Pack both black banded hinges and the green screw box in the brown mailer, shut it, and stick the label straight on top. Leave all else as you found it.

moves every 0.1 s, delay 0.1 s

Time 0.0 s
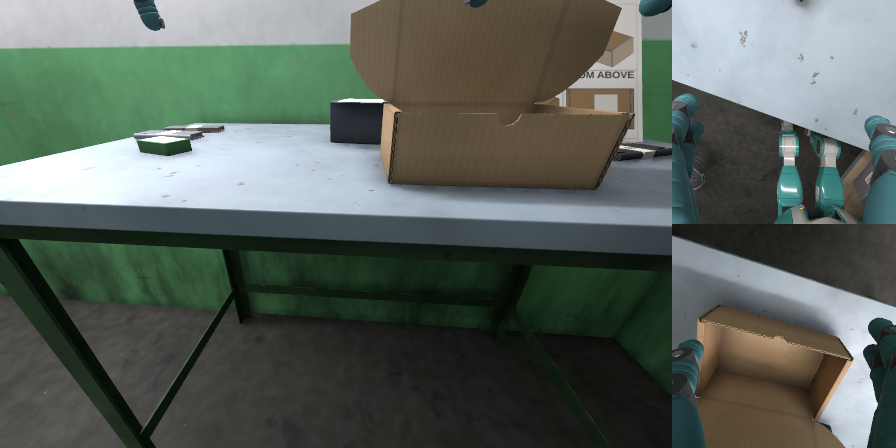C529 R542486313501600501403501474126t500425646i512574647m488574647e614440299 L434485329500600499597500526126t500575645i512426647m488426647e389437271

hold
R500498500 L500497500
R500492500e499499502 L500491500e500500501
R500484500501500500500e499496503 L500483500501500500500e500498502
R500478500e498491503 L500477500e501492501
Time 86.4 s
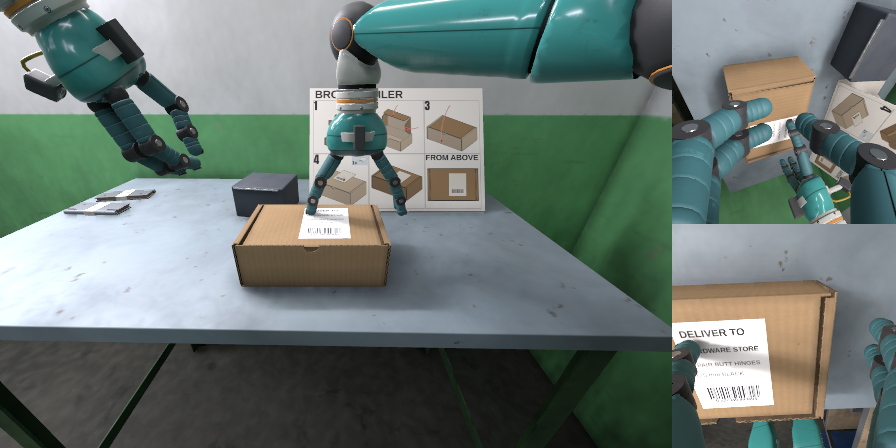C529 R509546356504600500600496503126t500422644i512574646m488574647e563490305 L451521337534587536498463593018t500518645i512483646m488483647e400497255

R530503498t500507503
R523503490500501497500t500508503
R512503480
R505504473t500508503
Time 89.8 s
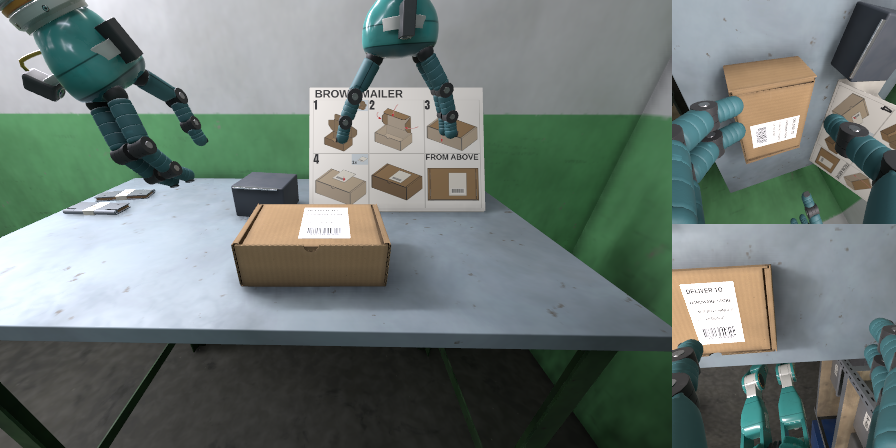C529 R520515351507600500600493501126t500425646i512574646m488574647e575469307 L451521337534587536498463593063t500541645i512460646m488461647e399497254

hold
hold
hold
hold
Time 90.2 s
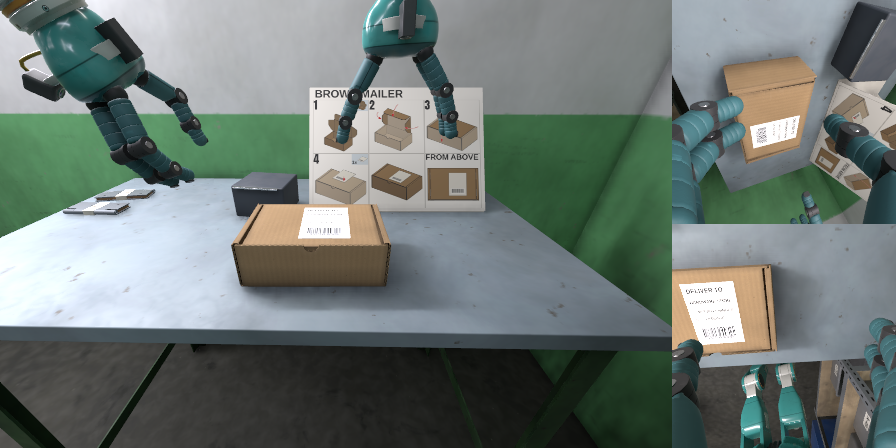C529 R520515351507600500600493501126t500425646i512574646m488574647e575469307 L451521337534587536498463593063t500541645i512460646m488461647e399497254

done
